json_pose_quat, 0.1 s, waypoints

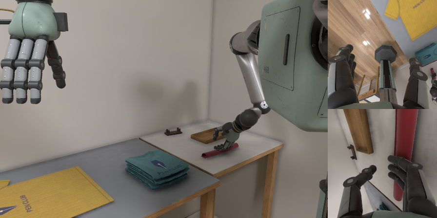R 147 -637 44, 45 -56 -70, -44 54 -72, 26, tips 0 -23 145, 23 21 147, 0 21 146, -23 21 147. L 604 125 439, 0 0 -100, 0 -100 0, 126, tips 0 76 145, 23 -74 147, 0 -74 147, -23 -74 147. Base. Camera 354 606 521, 5 -97 -24, -100 -5 0
{"right": {"position": [0.147, -0.637, 0.044], "rotation": [0.129, -0.310, 0.868, -0.366], "gripper": 0.026, "thumb": [0.000, -0.023, 0.145], "index": [0.023, 0.021, 0.147], "middle": [0.000, 0.021, 0.146], "ring": [-0.023, 0.021, 0.147]}, "left": {"position": [0.604, 0.125, 0.439], "rotation": [0.001, -1.000, 0.000, 0.001], "gripper": 0.126, "thumb": [0.000, 0.076, 0.145], "index": [0.023, -0.074, 0.147], "middle": [0.000, -0.074, 0.147], "ring": [-0.023, -0.074, 0.147]}, "base": [0.000, 0.000, 0.000]}

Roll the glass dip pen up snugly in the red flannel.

{"right": {"position": [0.149, -0.638, 0.050], "rotation": [0.128, -0.311, 0.870, -0.362], "gripper": 0.028, "index": [0.023, 0.022, 0.147], "ring": [-0.023, 0.021, 0.146]}, "left": {"rotation": [0.000, -1.000, 0.000, 0.000]}, "base": [0.000, 0.000, 0.001]}
